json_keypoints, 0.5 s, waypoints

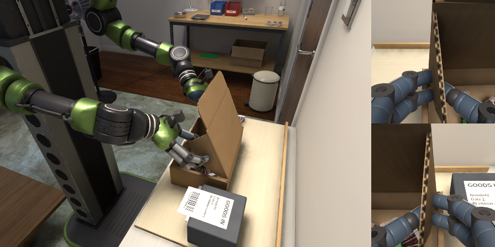R 468 -109 917, 85 6 -53, 9 -100 4, 0, tips 0 -10 143, 12 6 145, -12 4 143. L 467 112 918, 85 -6 -53, -10 -99 -4, 0, tips 0 9 143, 12 -7 146, -12 -5 144. Base. Camera 584 -501 1333, -30 74 -60, 93 37 -2
{"right": {"points": [366.3, -115.4, 980.4, 467.2, -98.6, 916.7, 469.0, -118.5, 917.4], "thumb": [0.0, -10.0, 142.7], "index": [11.5, 5.8, 145.4], "middle": [-11.5, 4.0, 142.6]}, "left": {"points": [364.9, 119.5, 981.7, 465.6, 102.2, 917.9, 467.5, 122.1, 918.7], "thumb": [0.0, 9.0, 143.2], "index": [11.5, -7.3, 146.2], "middle": [-11.5, -5.0, 143.6]}, "base": [0.0, 0.0, 0.000]}

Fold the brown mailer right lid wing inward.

{"right": {"points": [336.4, -124.7, 912.0, 451.5, -101.1, 885.8, 454.4, -120.7, 888.5], "thumb": [0.0, 6.5, 134.1], "index": [11.5, -21.1, 131.5], "middle": [-11.5, 1.3, 141.9]}, "left": {"points": [334.9, 127.7, 912.3, 450.2, 103.6, 887.1, 453.1, 123.2, 889.8], "thumb": [0.0, -7.8, 134.6], "index": [11.5, 20.7, 130.1], "middle": [-11.5, -2.0, 142.5]}, "base": [0.0, -0.1, 0.000]}
